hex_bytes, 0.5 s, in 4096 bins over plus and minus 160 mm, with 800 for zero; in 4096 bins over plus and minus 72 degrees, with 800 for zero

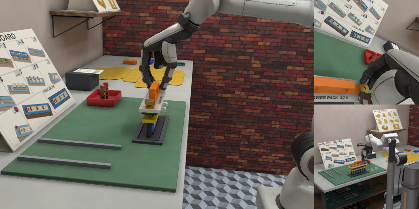R 12 238 964, 0 100 -1, -85 0 53, 17, tips 21 47 176, 33 87 177, 8 84 177, -14 58 83, -30 58 75. Base. Camera 368, 1 30 95, 100 -4 0

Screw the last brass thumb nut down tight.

8008097FD7FF80AB1FFB97EC79E82A80583181880482E81A7F58177E97FA8097E5800800800
